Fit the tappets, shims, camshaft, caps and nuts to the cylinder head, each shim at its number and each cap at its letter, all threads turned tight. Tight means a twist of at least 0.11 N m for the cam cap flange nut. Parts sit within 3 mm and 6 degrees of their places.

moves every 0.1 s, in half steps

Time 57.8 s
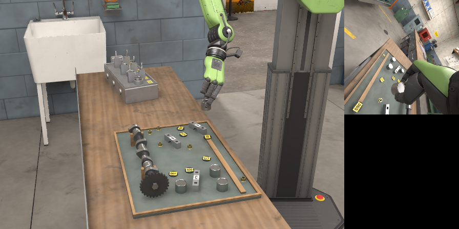C526 R524629547464593497505499400016t515526624i515568625m507545563r490543556e522521605

R502452501e500454500
R502452501e500454500
R500456500e502454494
R500464500e509456484
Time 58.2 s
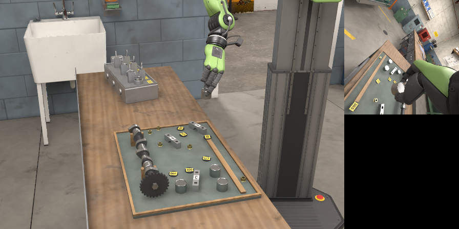C526 R524619547465593497505499400016t515526624i515568625m507545563r490543556e523511605

R501478498e506470487
R501490498e502488494
hold
hold
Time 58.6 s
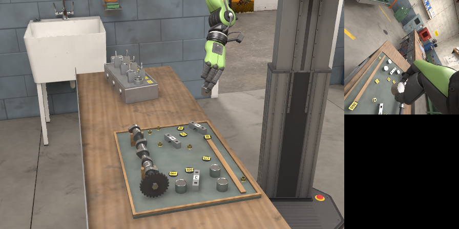C526 R524617547464593498505500400016t515526624i515568625m507545563r490543556e524507603

hold
hold
hold
R493500499
R470504501500504500500
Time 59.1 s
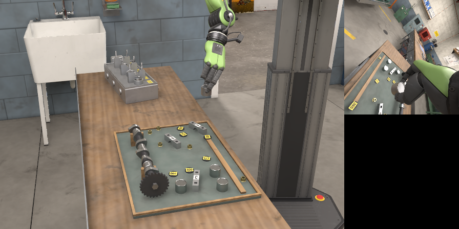C526 R523617547464593498505500400016t515526624i515568625m507545563r490543556e523507603

R438510507498510499500
R405516516497516500500
R380518529499518502500
R367522544500520500500
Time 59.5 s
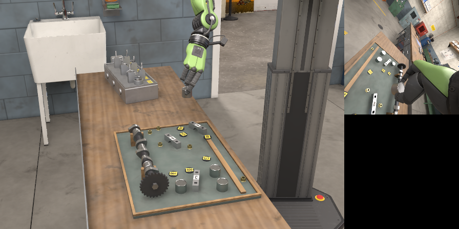C526 R505620550464593501495499400016t515526624i515568625m507545563r490543556e519512612

R365522558500522500500
R375520566500520500500
R396516566502518501500
R425512557502514501500
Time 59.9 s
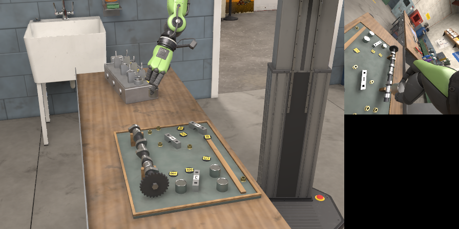C526 R481625562466594506482499402016t515526624i515568625m507545563r490543556e514520625

R459506536502508501500
R484502513t501517495i502485496
hold
R501500498
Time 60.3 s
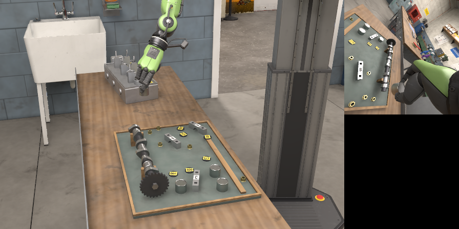C526 R473626568466594508477500403016t515526624i515568625m507545563r490543556e513522628

hold
hold
hold
B500500498
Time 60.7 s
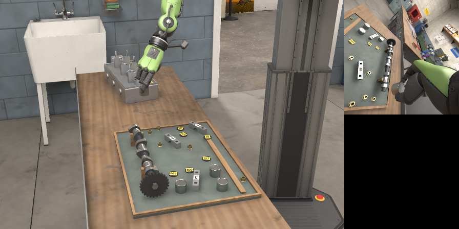C526 R473626568465593509477500403016t515526624i515568625m507545563r490543556e513522628

B501500489
B503500476
R499500502 B504500461
R497500503 B505500450
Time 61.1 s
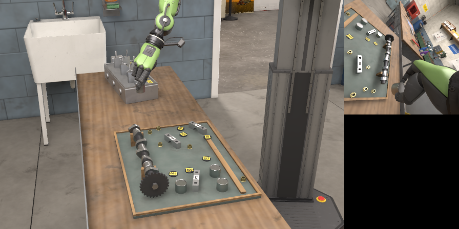C526 R469626575466593510472500404016t515526624i515568625m507545563r490543556e512522635

B506500440
R500500503 B507500432
R500500503 B508500426
B509499422
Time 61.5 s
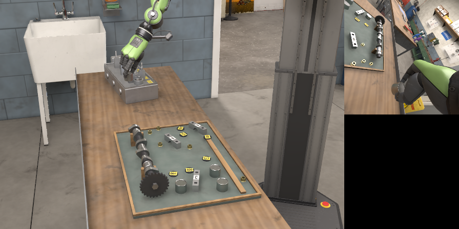C526 R455626610469593517453500412016t515526624i515568625m507545563r490543556e509522657

B509499420
B508499422
B507499425
B507499430
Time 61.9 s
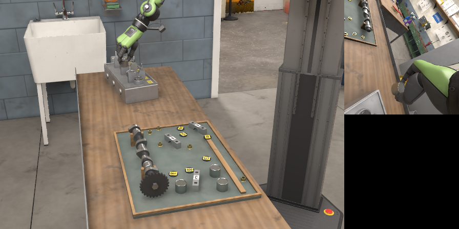C526 R448626650473593524434500425016t515526624i515568625m507545563r490543556e512522684

B507500437
B506500448
R500500494 B505500458
B503500470
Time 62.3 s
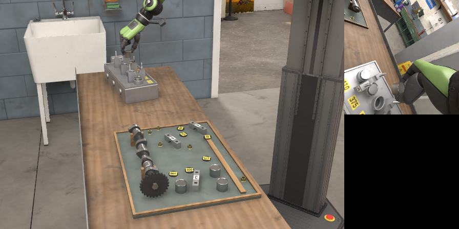C526 R449626677477593527424500435016t515526624i515568625m507545563r490543556e517522702

R501498496 B502500483
R501496496
hold
hold
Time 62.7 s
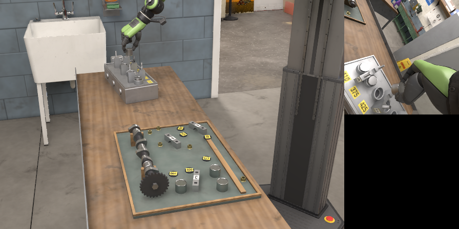C526 R449626684478593528421500439016t515526624i515568625m507545563r490543556e518522705

hold
hold
R502500501
hold
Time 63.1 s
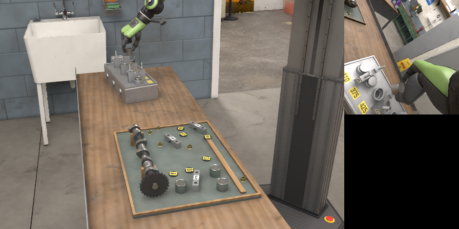C526 R449626683478593528421500439016t515526624i515568625m507545563r490543556e518522704

hold
hold
R502500501
R503502505
R503504508500502500500
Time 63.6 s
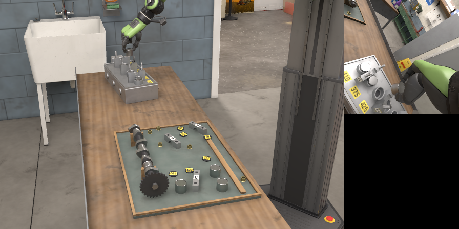C526 R450626684478593528421500439016t515526624i515568625m507545563r490543556e519522705

hold
hold
hold
R500502500
R500512500e500512500
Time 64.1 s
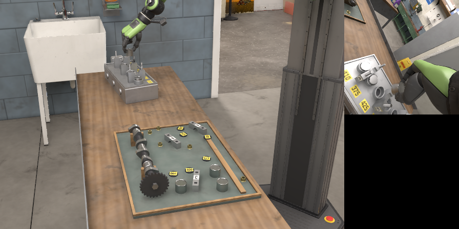C526 R450627685479593528420500439016t515526624i515568625m507545563r490543556e519523705

R500528500e500528500
R500544500t500516495e498538496
R500554500e497544492
R498556499e494542489
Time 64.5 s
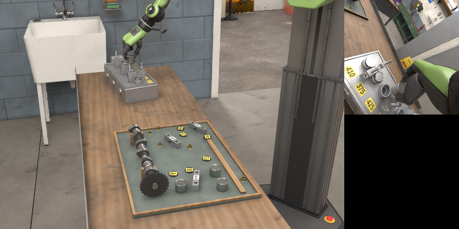C526 R450635685479593529420501440016t514526624i515568625m507545563r490543556e518530705

R497554497e495542490
R497546497499498502500e502546501
R498532499e506542511
hold
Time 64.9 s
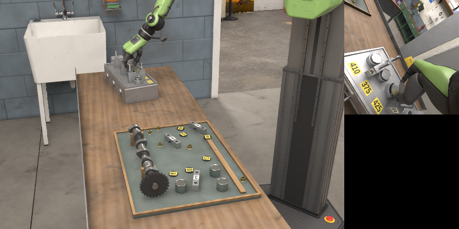C526 R450644685479593529421501439016t514526624i515568625m507545563r490543556e518540705

hold
hold
hold
hold
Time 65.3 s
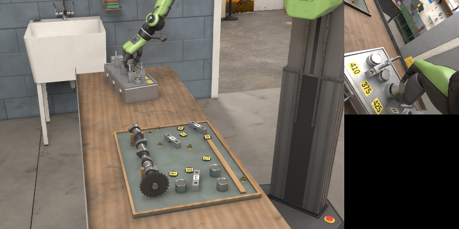C526 R450644684479593528421500439016t514526624i515568625m507545563r490543556e519540705

R500502500500506500500
R501504498499510502500
R503502497499508502500
hold
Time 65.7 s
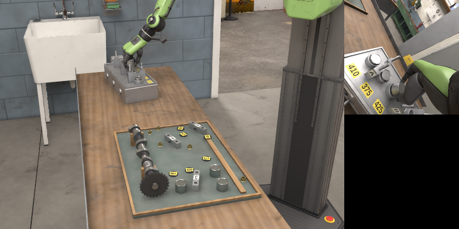C526 R450645684479594529418499443016t514526624i515568625m507545563r490543556e518540704

hold
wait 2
R500500500t503517495
R500502500
R501504498
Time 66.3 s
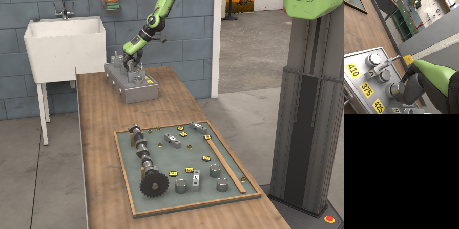C526 R450645684480594529418500443015t515526624i515568625m507545563r490543556e518540704

R501508498
R500508500
R500508500
R501508498
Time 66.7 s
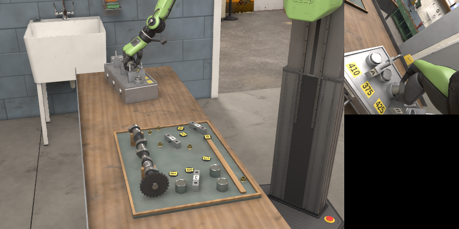C526 R450646685479593529418499443015t514527624i515568625m507545563r490543556e518542704

R503510500
R499496502e500498500
hold
hold
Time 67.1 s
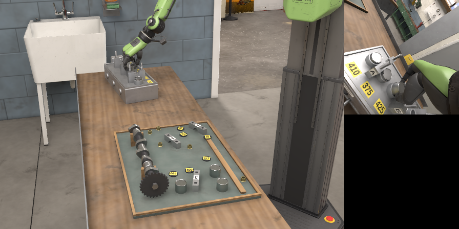C526 R450647685480594529418500443015t515526624i515568625m507545563r490543556e518542704

R501500498
hold
R498498499
R500492500e502494501
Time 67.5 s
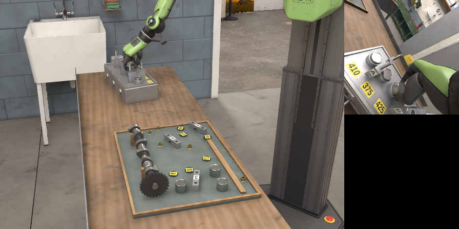C526 R450647684480594529418500443016t515526624i515568625m507545563r490543556e518542703

R501486498e500486500
R501486498e500488500
hold
hold
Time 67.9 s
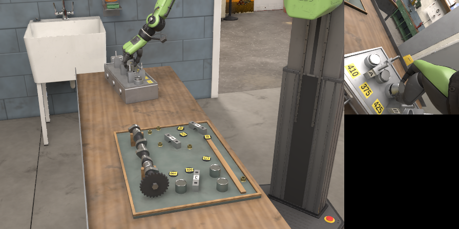C526 R450644684480594529418499443015t515526624i515568625m507545563r490543556e518540704

hold
R502502501500502500500
hold
R501500498502502501500
